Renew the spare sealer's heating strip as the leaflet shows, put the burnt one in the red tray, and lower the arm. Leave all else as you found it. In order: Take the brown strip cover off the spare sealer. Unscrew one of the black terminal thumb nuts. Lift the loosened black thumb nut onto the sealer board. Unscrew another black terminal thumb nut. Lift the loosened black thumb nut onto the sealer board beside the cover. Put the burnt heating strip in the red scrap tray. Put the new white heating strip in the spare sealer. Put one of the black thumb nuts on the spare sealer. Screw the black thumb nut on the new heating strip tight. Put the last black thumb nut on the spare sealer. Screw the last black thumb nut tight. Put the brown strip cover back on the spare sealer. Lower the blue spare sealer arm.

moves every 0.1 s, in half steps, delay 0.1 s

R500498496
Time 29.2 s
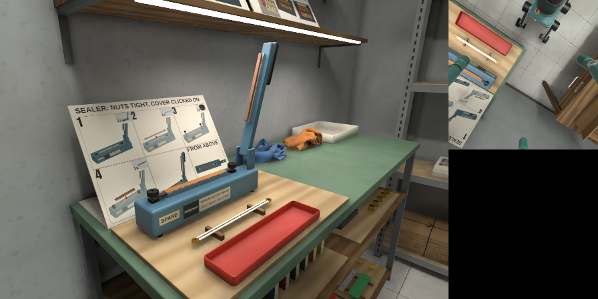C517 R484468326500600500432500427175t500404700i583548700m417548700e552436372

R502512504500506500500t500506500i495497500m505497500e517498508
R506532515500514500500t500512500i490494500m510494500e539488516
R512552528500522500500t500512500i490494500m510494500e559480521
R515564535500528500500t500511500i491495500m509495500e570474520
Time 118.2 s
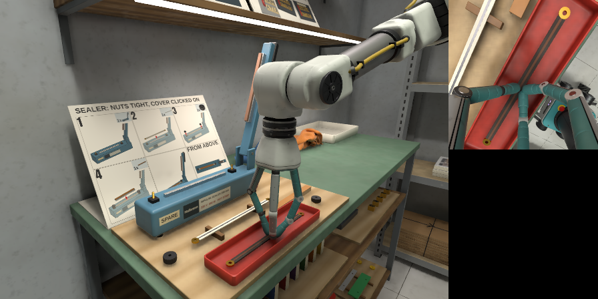C517 R525583367500600500569500428002t500488698i505502699m496502699e607477389

hold
hold
Rt500507497i489494495m512493494
Rt500501499i498500498m502499497
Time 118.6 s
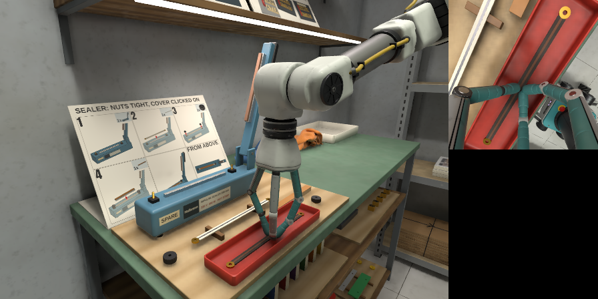C517 R525584367500600500569500428002t500488698i505502699m496502699e608477389

Rt500495501i509506501m490505500
Rt500493501i512508501m487508500
Rt500491502m488507501
Rt500492502
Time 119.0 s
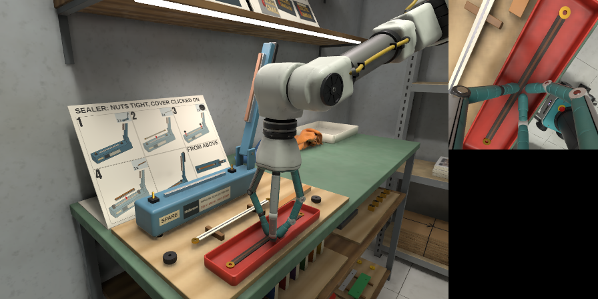C517 R525584367500600500569500428020t500483698i514508699m486508699e608478389

Rt500497501i502501500
Rt500499500i502501500
R499488498i501500500
R499468498t500501500
R488452507t500501500
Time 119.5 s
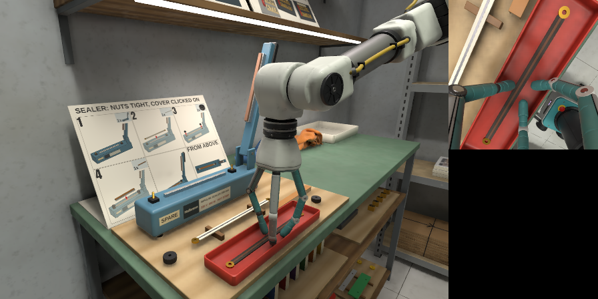C517 R525583367500600500569500428028t500479699i517510699m483510699e608477389

R472450525
R449464548
R429480567
R426494571e439490504
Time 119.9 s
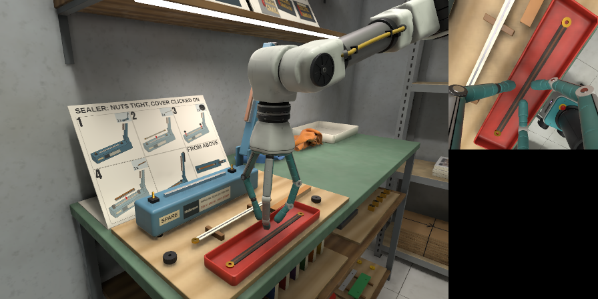C517 R521576371500600500569500428027t500480699i517510699m483510699e606474389

R433498563
R452498545
hold
R491498508
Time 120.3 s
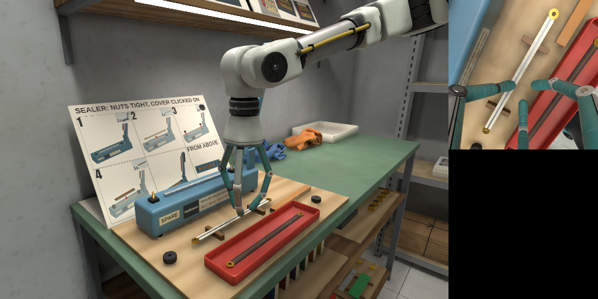C517 R510576382500600500569500428027t500480699i517510699m483510699e596473390

hold
hold
hold
R501512497t500497500i503502500m497502500
R501524497
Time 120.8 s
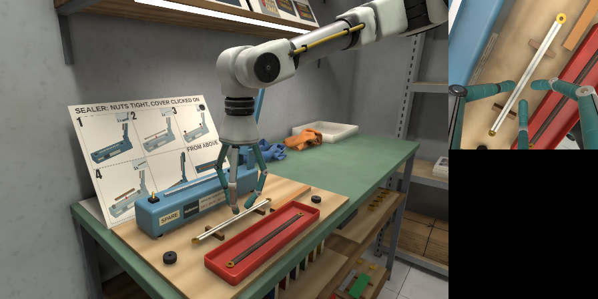C517 R508576384500600500569500428027t500480699i517510699m483510699e595473390

R501532497
R499528498500498500500t500499500
R498518496
R500508496
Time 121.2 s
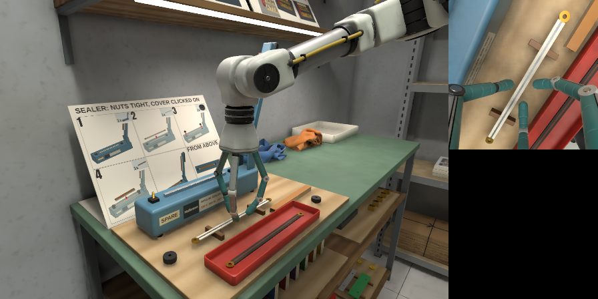C517 R508581384500600500569500428034t500477700i520512699m480512699e594475389

hold
hold
hold
Rt500505500i496498500m504498500
hold
